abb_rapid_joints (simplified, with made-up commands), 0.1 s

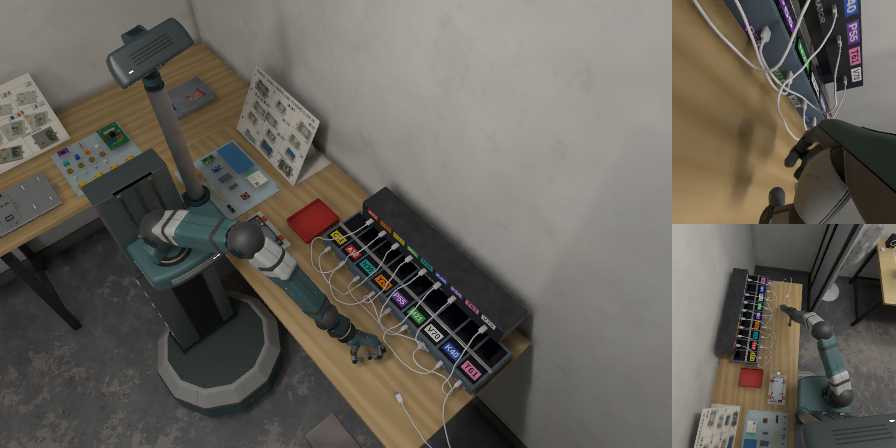R joints -26 62 86 -14 -44, 678 285 33, 42 -26 -87, 51 86 0, 18, tips 17 24 107, 17 70 108, 7 44 75. Torso joints 711. Base. Camera 1127 -161 1703, -45 35 -82, 64 76 -3
MoveAbsJ [-25.7,61.6,86.1,-13.7,-43.5], v10, fine, tool0;
g_MoveTo 17.7;
Set_thumb [17.1,24.3,106.7];
Set_index [17.0,69.9,107.8];
Set_middle [6.6,43.9,74.6];
Set_torso [710.6];
Set_base [0.0,0.0,0.0];

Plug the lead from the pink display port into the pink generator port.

MoveAbsJ [-25.7,61.9,85.7,-13.5,-43.5], v20, fine, tool0;
g_MoveTo 18.2;
Set_thumb [17.0,24.1,106.7];
Set_index [16.7,70.7,107.8];
Set_middle [6.6,43.7,74.0];
Set_base [4.3,0.0,0.0];
